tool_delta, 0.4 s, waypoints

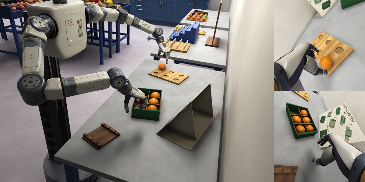R 12 621 911, 0 100 0, 85 0 53, 60, tips 15 9 124, 23 84 125, 6 84 125, -10 41 66, -22 39 60. L 233 681 1683, 0 100 0, -60 0 80, 54, tips 15 0 125, 15 -93 125, 6 -43 74, -10 -40 66, -22 -39 60. Base. Camera 1624, 2 50 87, 100 -4 0

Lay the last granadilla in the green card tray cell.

R500500500500500500499t500500500i500500500m500500500r500500500l501501500 L499501533500500500491t500494500i500509500m500500500r500500500l500500500 B500500500
